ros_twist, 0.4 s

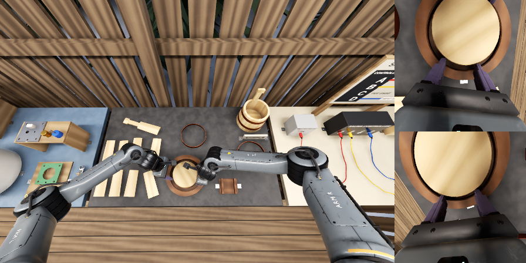R 339 -13 855, 2 15 -99, 99 -17 0, 67. L 366 140 850, -7 -36 -93, -98 17 1, 67. Base. Head 0 66. Camera 219 0 1714, 41 0 -91, 0 -100 0

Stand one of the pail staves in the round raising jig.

right_twist: {linear: {x: -0.003, y: -0.017, z: 0.003}, angular: {x: 0.00, y: 0.00, z: 0.00}}
right_gripper: {position: 0.066}
left_twist: {linear: {x: 0.005, y: 0.020, z: 0.007}, angular: {x: 0.00, y: 0.00, z: 0.00}}
left_gripper: {position: 0.066}
cmd_vel: {linear: {x: 0.000, y: 0.000}, angular: {z: 0.000}}
head: {pan: 0.00, tilt: 0.00}
